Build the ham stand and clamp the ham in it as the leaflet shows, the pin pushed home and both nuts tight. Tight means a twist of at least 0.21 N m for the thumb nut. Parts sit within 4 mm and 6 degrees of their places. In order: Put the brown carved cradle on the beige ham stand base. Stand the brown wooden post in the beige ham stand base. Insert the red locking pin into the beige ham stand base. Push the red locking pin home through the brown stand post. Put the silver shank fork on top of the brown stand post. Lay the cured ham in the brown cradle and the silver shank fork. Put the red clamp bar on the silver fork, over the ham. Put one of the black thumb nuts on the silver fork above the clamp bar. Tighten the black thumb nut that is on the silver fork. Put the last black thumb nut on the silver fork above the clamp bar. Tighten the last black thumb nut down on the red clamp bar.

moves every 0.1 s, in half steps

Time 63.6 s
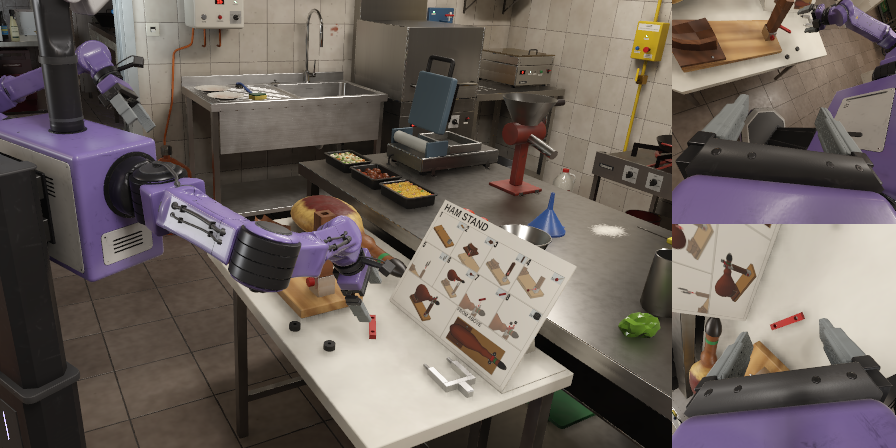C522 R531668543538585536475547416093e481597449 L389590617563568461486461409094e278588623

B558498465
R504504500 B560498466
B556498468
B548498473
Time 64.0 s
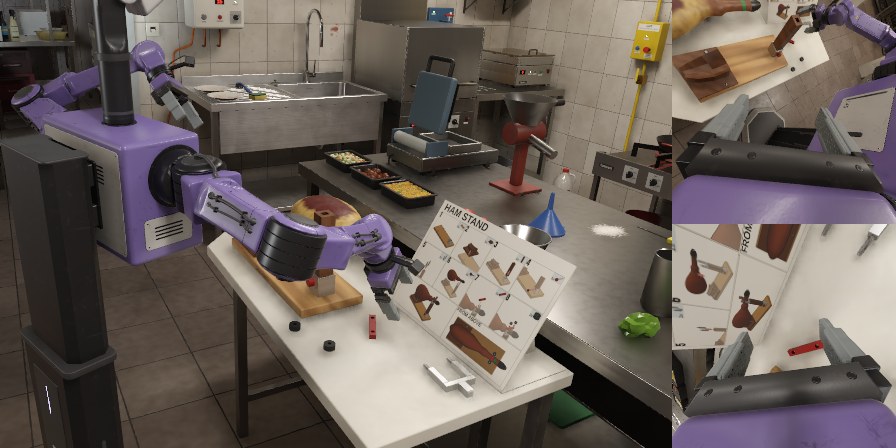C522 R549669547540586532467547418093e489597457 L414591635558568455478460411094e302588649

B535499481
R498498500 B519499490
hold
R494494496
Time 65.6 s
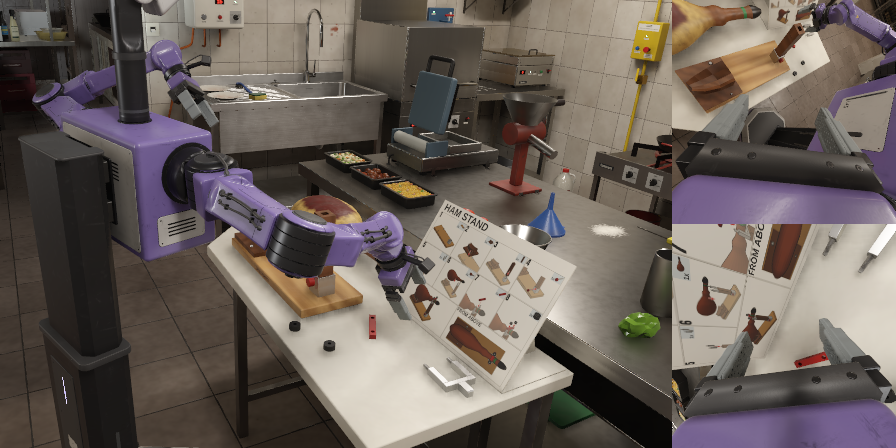C522 R554669547542586528462545419093e493597460 L421591638557568454476461411094e313588659

R535494438466538498500
R542498426460546498500
R544506420456548496500
R542514416454550496500
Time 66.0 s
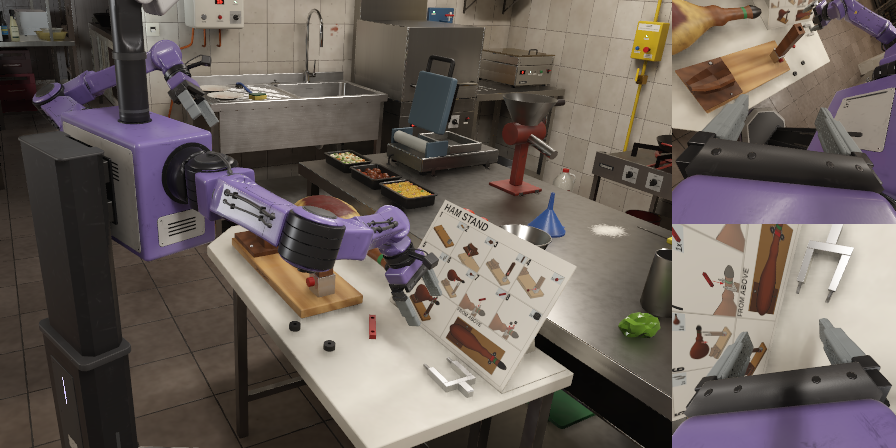C522 R560668536546589501445530422093e497596464 L421591638557568454476461411094e313588659

R542522416454550496500
R542532416454550498500
R540542418454550498500
R538554418454550498500
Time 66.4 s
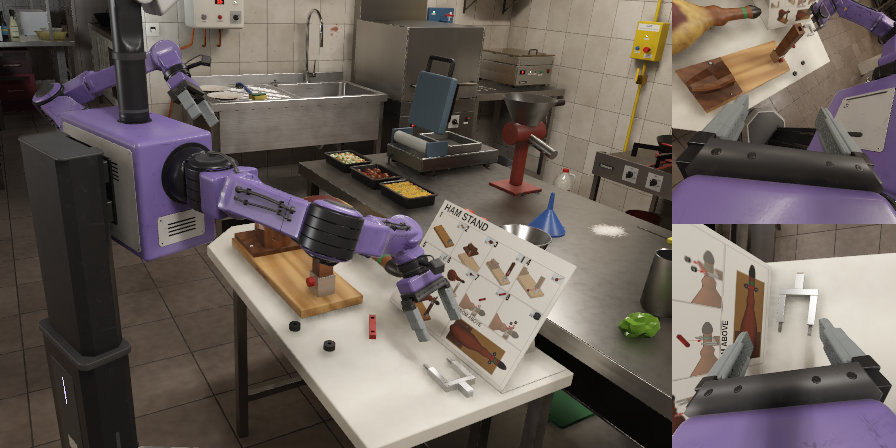C522 R567674521542583464424511436093e505596472 L421591638557568454476461411094e313588659

R536560420454550496500
R532556432460542496500
R525546447468534496500
R514528467
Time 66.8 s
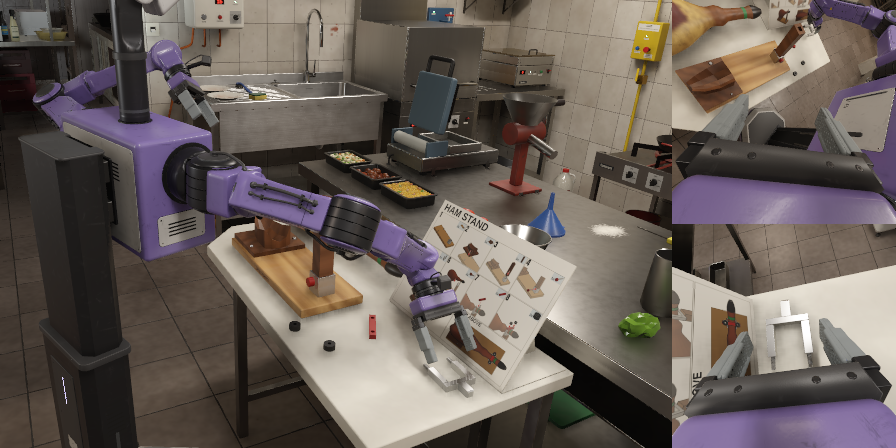C522 R572682511533572439411501454093e513598485 L421591638557568454476461411094e313588659

hold
hold
hold
hold
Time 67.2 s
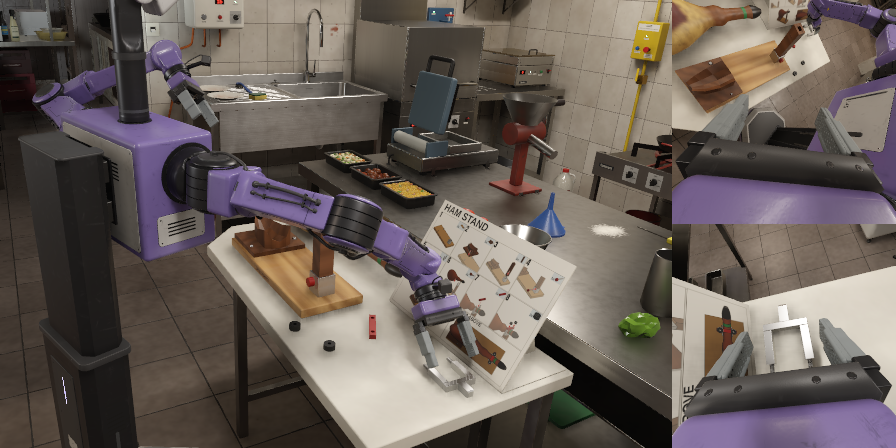C522 R573683509531571437410500456093e514599487 L421591638557568454476461411094e313588659

hold
hold
R502512496
R505522490
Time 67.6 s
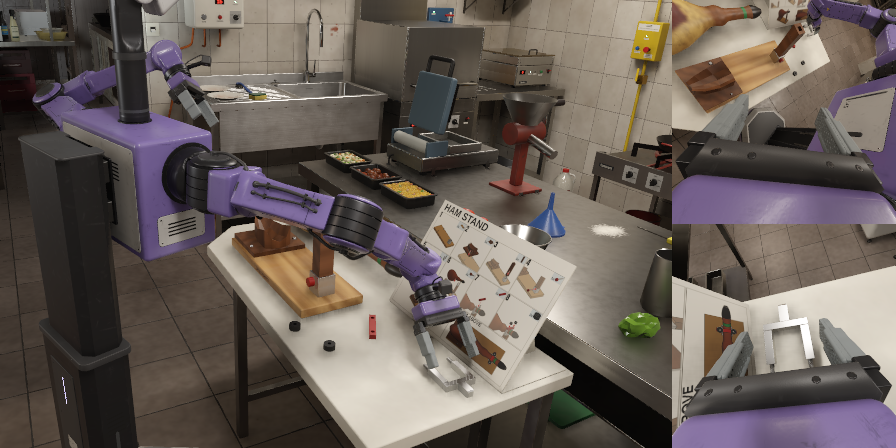C522 R573684509531571437410500456093e514599488 L421591638557568454476460411094e313588659

R507536484
R509544480
R509542482
R507534486
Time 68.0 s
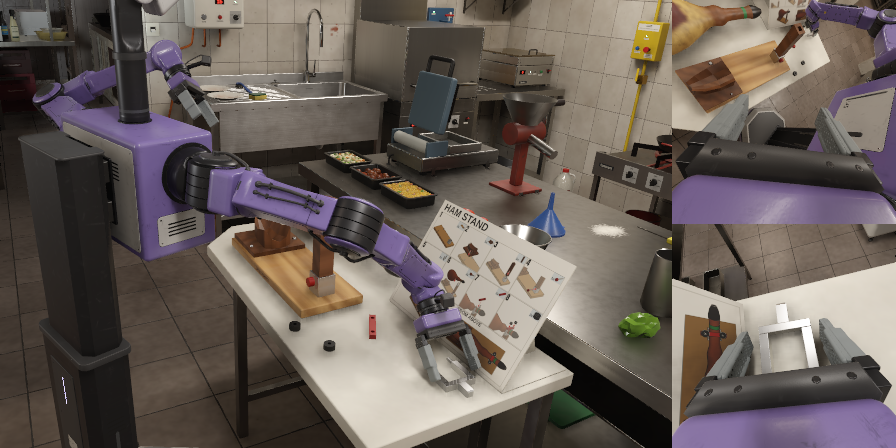C522 R574691506531571436410500456093e514601489 L421591638557568454476461411094e313588659

R504520492
hold
R500502498
hold
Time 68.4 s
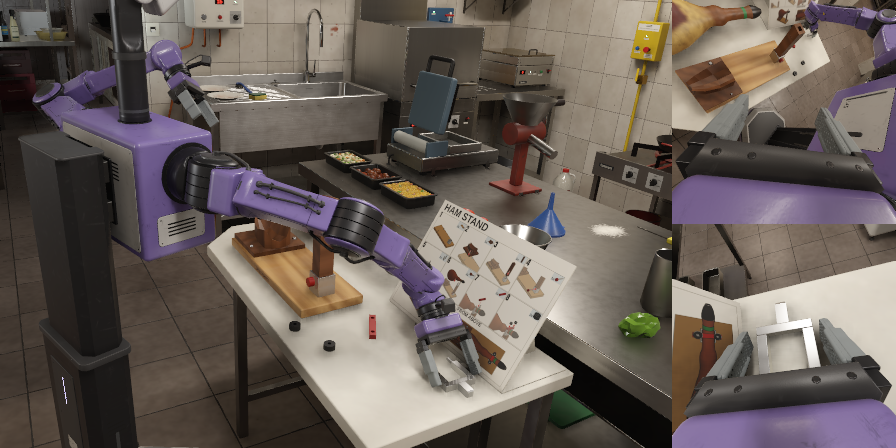C522 R574692506531571437410500456093e515602490 L421591638557568454476461411094e313588659

R500500500500500502460
R500500500500500502460
R500500500500500500460
R500500500500500500490
R500500500500500500490
R500500500500500500490
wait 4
R500486500
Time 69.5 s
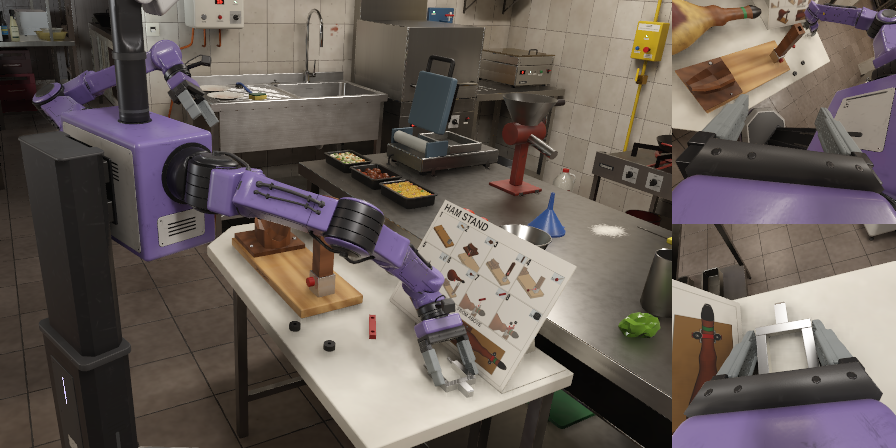C522 R574692506531571437410500456076e515602490 L421591638557568454476461411094e313588659

R500472502
R496446506502500502500
R485424515506500504500
R470404531514500507500
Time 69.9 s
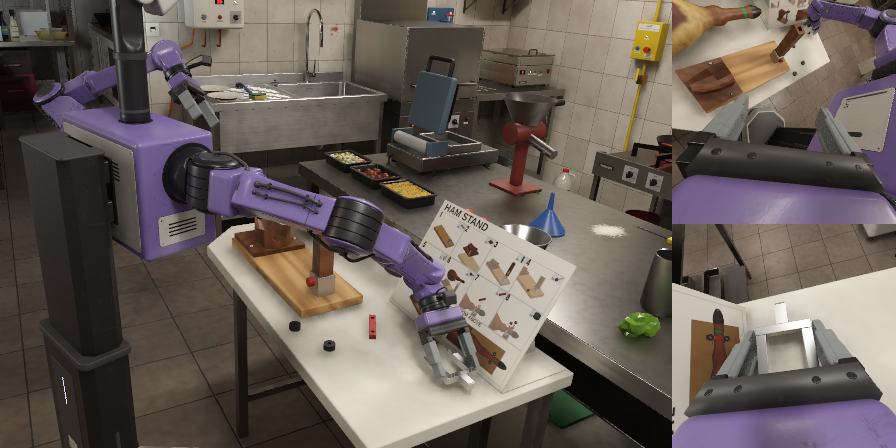C522 R574686506531572438410500456076e513599487 L421591638557568454476460411094e313588659

R458392546519500511500
R447388559525500515500
R440386567529498518500
R434386573533498518500
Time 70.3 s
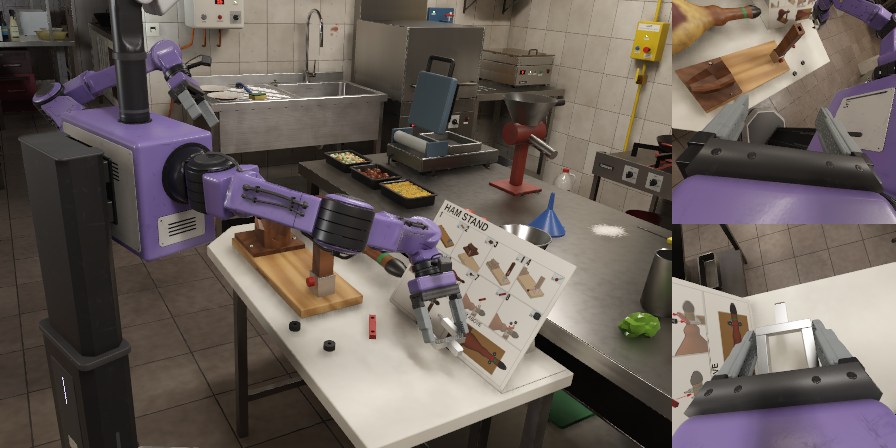C522 R567670514526581447411499455076e509595478 L421591638557568454475460411094e313588659

R432386577535500520500
R428388578535500520500
R426390582537500522500
R421394586539498522500
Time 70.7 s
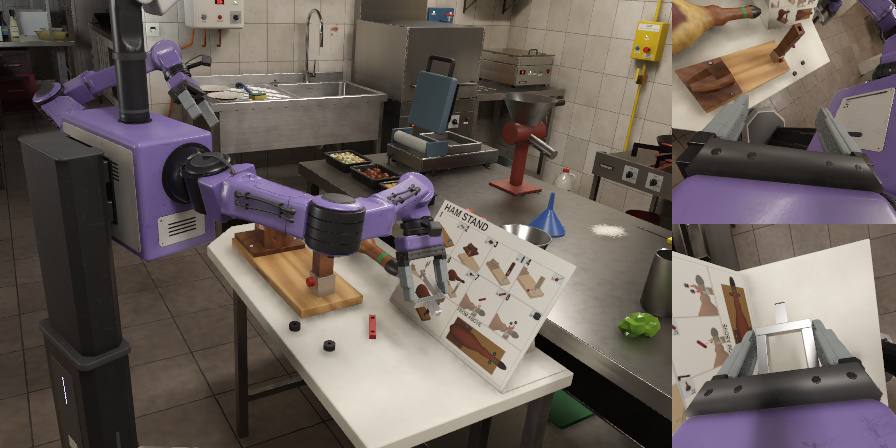C522 R556652526517592464411499455076e506594473 L421591638557568454475460411094e313588659

R419398590541498524500
R415402594543498524500
R413406598543498524500
R409412601545498526500
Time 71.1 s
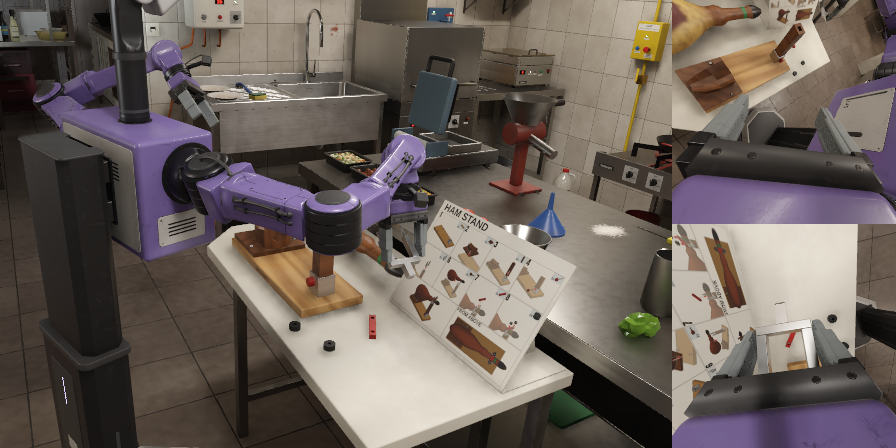C522 R543637541505599486412498453076e505592473 L421591638557568454476460411094e313588659

R404418605547498526500
R402426609551498529500
R398434613553500529500
R396444617554500531500
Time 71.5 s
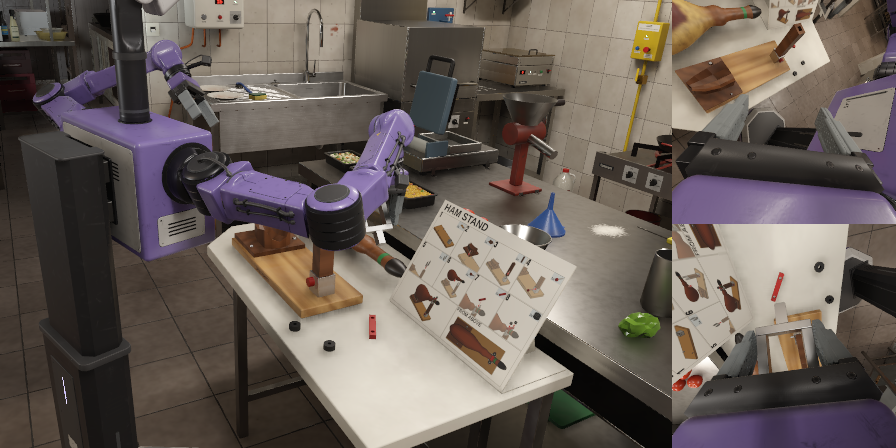C522 R528625557491599511412498452076e506590474 L421591638557568454476460411094e313588659

R392456619554500531500
R390468620556498533500
R392478619554498531500
R407488603549500529500
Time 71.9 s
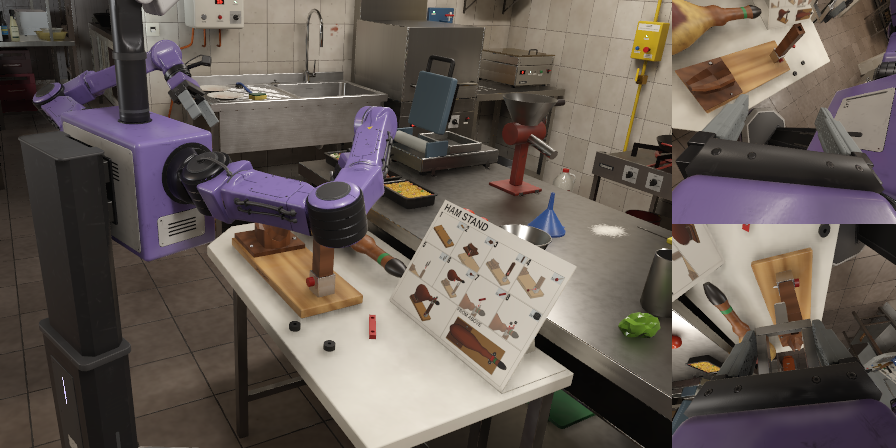C522 R512620576476589538413498450076e507590475 L421591638557568454476460411094e313588659

R426492580539500524500
R453496550525502515500
R475496525
hold
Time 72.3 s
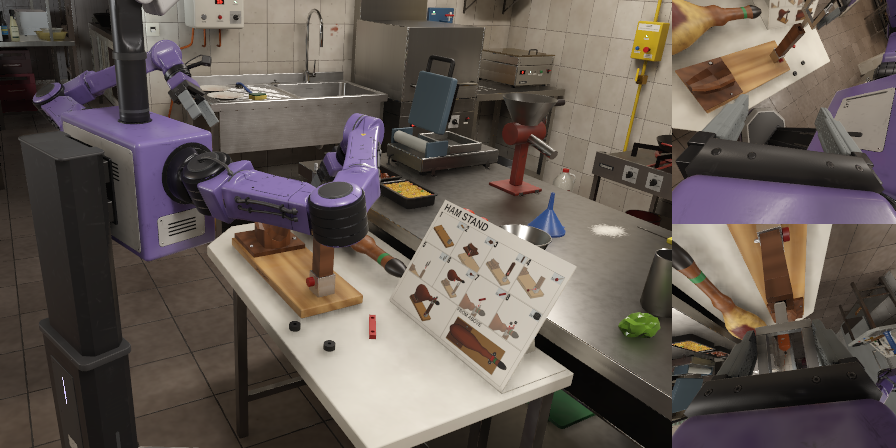C522 R503620586468579552413497450076e507590476 L421591638557568454476460411094e313588659

R496498502504500502500
hold
hold
hold
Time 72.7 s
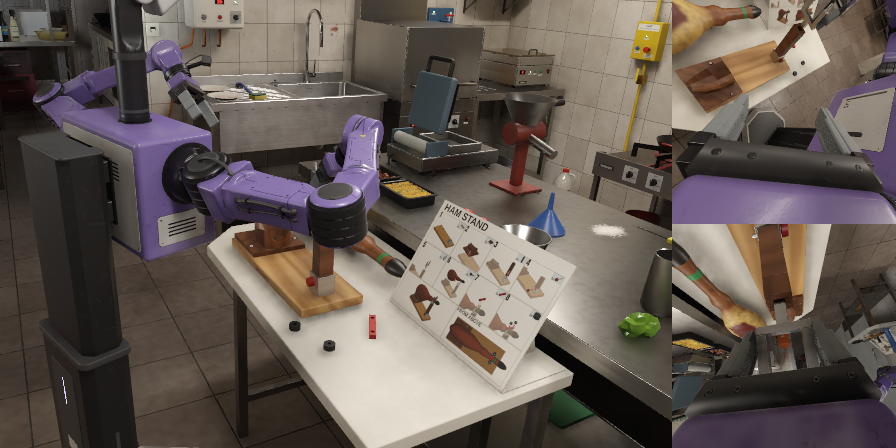C522 R502620586467578553413497450076e507590475 L421591638557568454476460411094e313588659

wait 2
R500498500504500502500
R500500500508500502500
R498504498512500505500
R498508496512500505500
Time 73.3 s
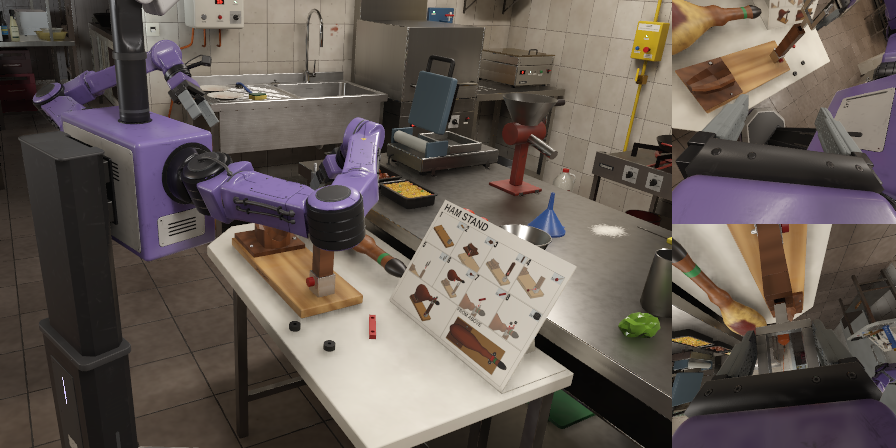C522 R502620586466576556413498450076e506591474 L421591638557568454476460411094e313588659

R498512498
R500514498506500502500
R500514500
R500510500
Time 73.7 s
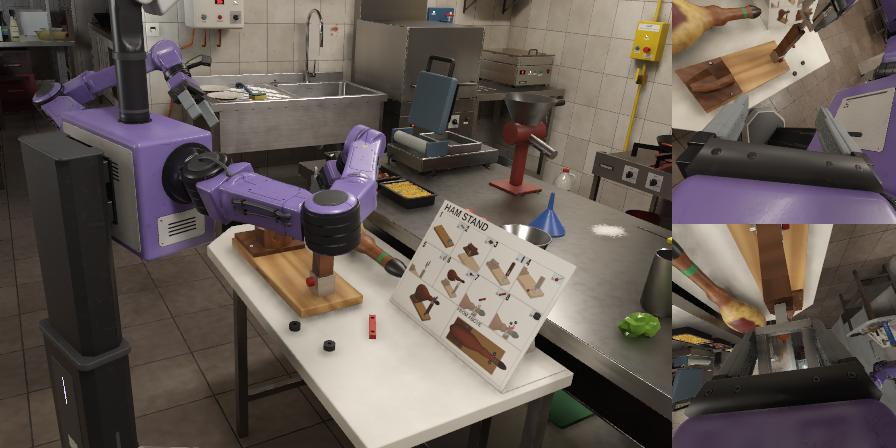C522 R502622586465573559413499450076e505592472 L421591638557568454476461411094e313588659

hold
hold
hold
R500504500
R500500500
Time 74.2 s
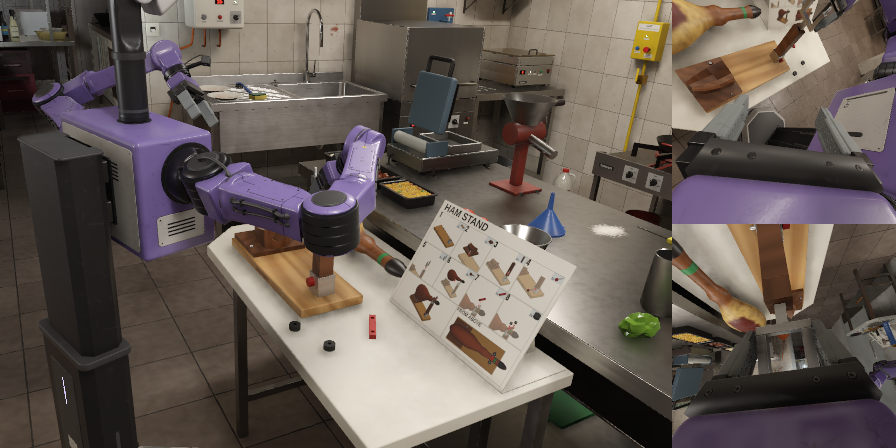C522 R502622586465573559413499450076e504592472 L420591638557568454475461411094e313588659

R500492502494500500500
R500486502492500498500
R500482502488500495500
R500484502488500495500
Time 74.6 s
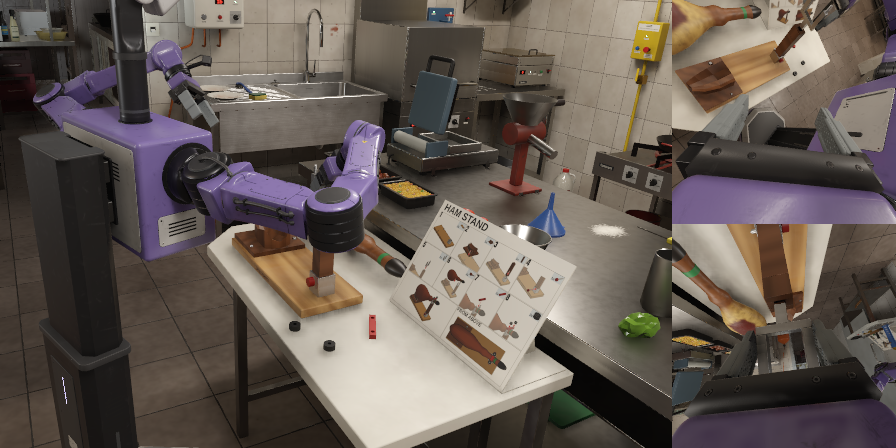C522 R502620586466576556413498450076e506591473 L421591638557568454476460411094e313588659

hold
hold
hold
hold
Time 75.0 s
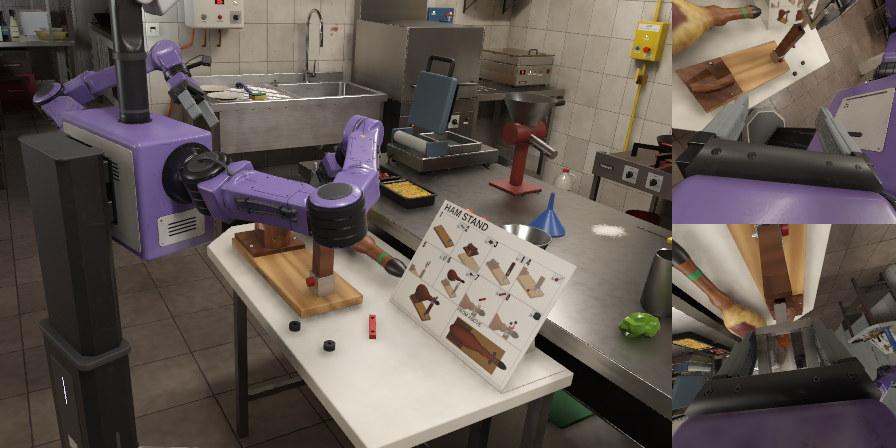C522 R502620587467578553413497450076e507590475 L421591638557568454476460411094e313588659

hold
hold
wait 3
R500500498504500500500
R498502498508500502500
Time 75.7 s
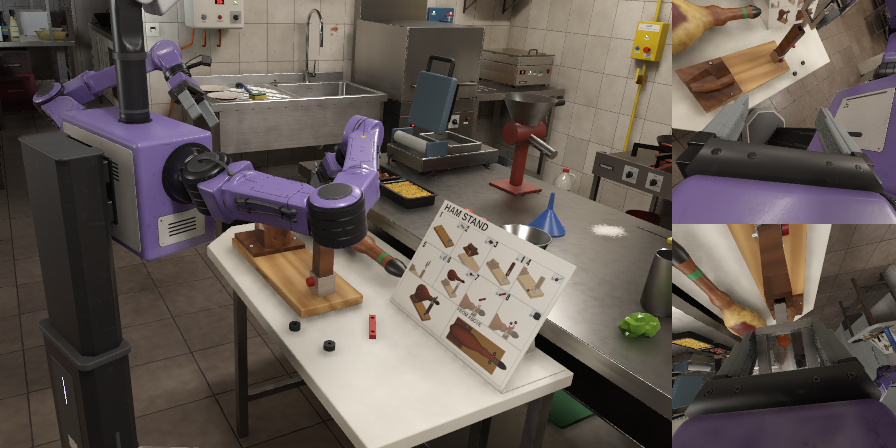C522 R502620586467577554413498450076e507590475 L421591638557568454476460411094e313588659

R498504498510500505500
R498508496512500505500
R498510496
R498514498
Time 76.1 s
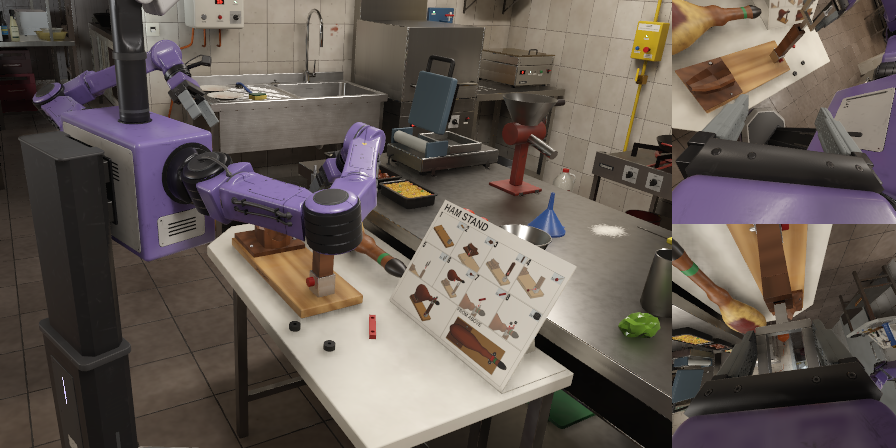C522 R502621586465574558413498450076e505592473 L421591638557568454476460411094e313588659

R500512498
R500510500
R500508500
R500508500500500500500
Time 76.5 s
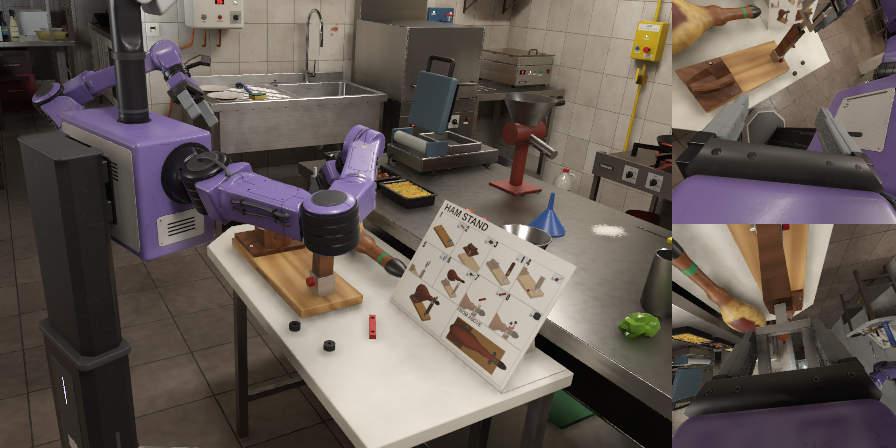C522 R502622586465573559413499450076e504592472 L420591638557568454475461411094e313588659

hold
hold
hold
R500504502
R500500502
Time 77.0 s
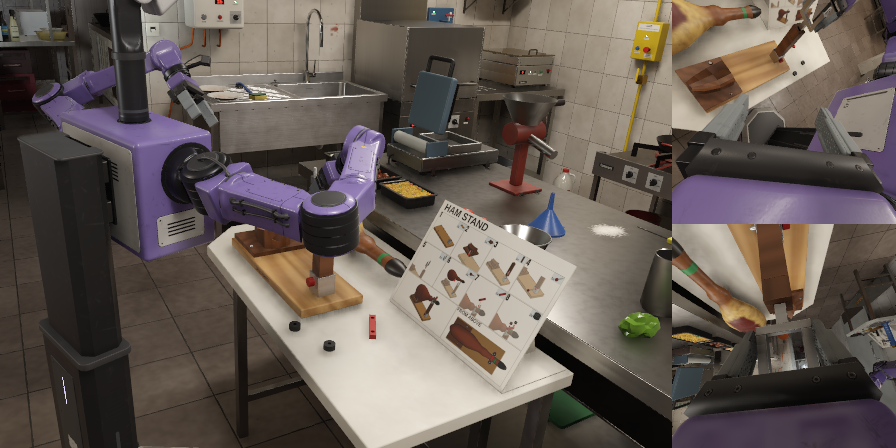C522 R502622586465573559413500450076e504592472 L420591638557568454475461411094e313588659

R500492502496500500500
R502486502492500498500
R502482502488500497500
R500484502488500495500
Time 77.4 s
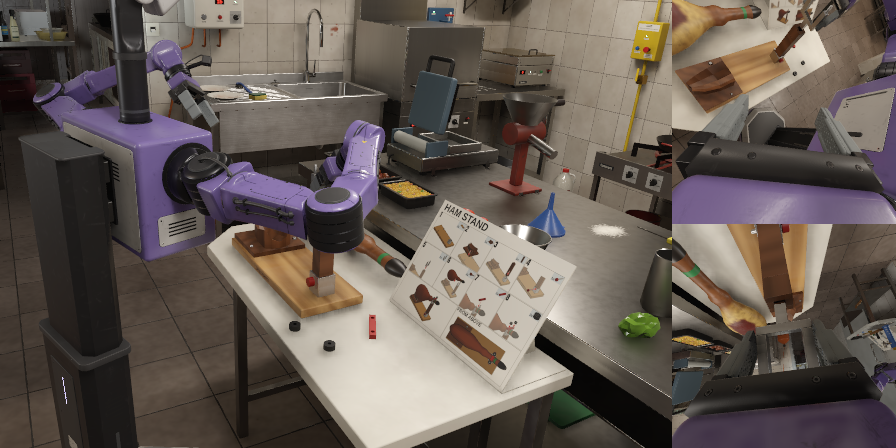C522 R502621586466575556413498450076e506591473 L421591638557568454476460411094e313588659

R500490502490500497500
hold
hold
R500498500
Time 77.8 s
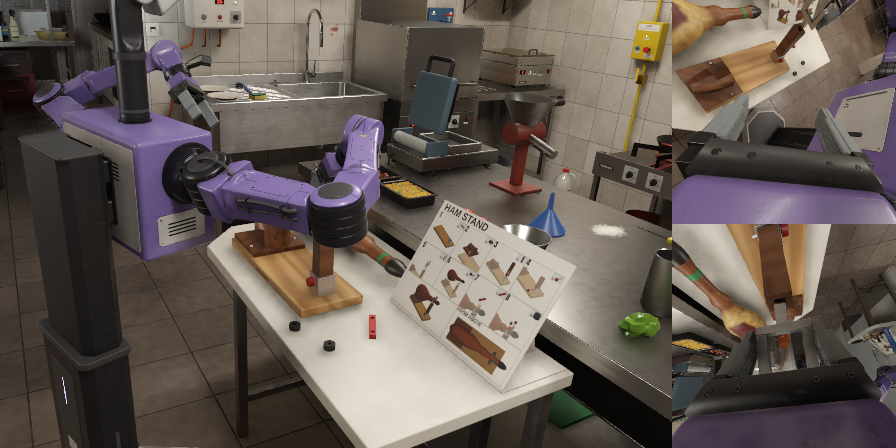C522 R502620586467578553413497450076e507590475 L421591638557568454476460411094e313588659

hold
hold
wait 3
R500500498506500500500
R498500496510500503500
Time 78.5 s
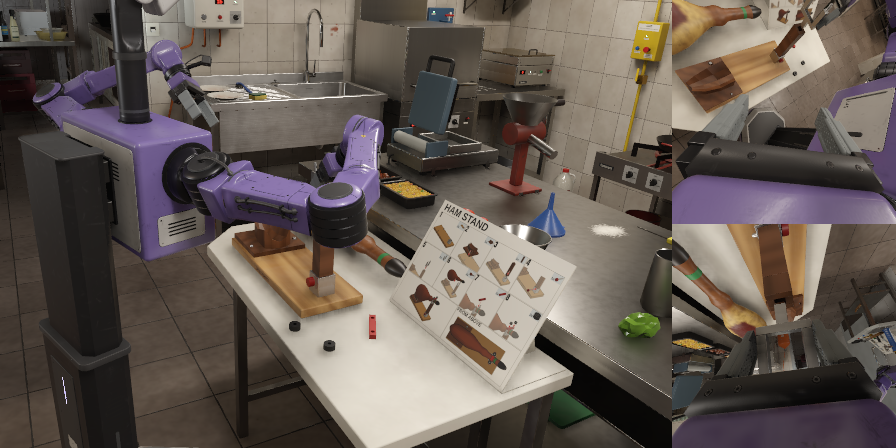C522 R502620587467578553413497450076e507590475 L421591638557568454476460411094e313588659

R498504494512500505500
R498506494512500505500
R500510496510500503500
R500514498
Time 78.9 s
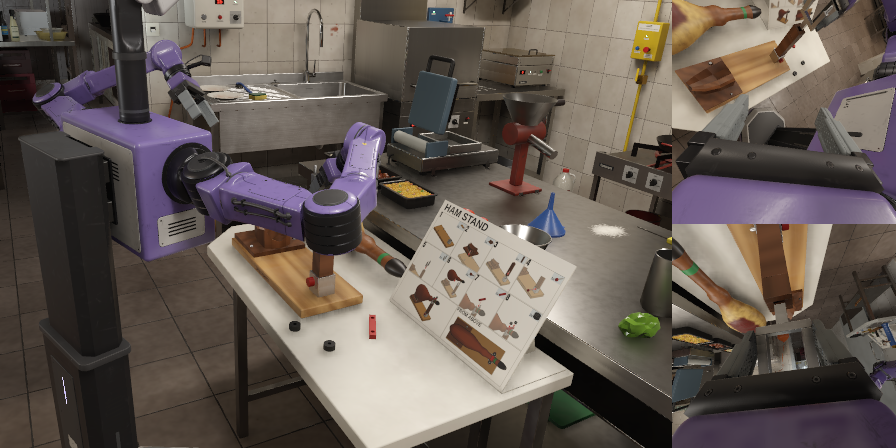C522 R502621586465573558413499450076e505592472 L421591638557568454476460411094e313588659

R500514498
R500512498
hold
hold
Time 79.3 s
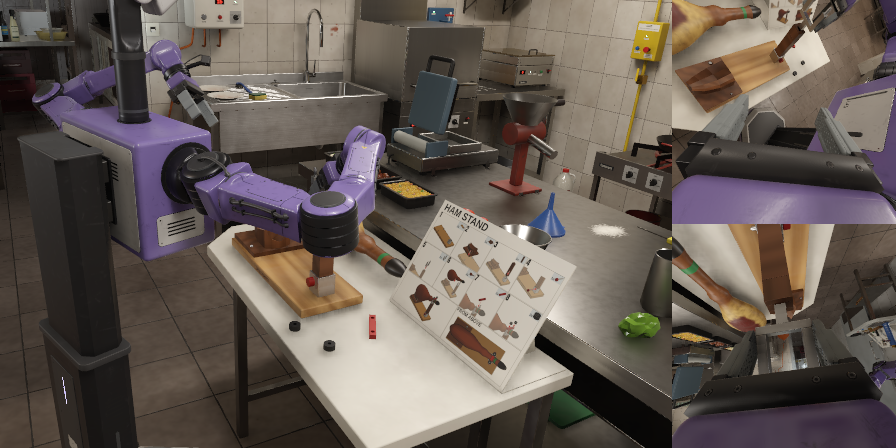C522 R502622586466572560413500450076e504593471 L420591638557568454475461411094e313588659

R500508500498498502500
hold
hold
hold
R500504500
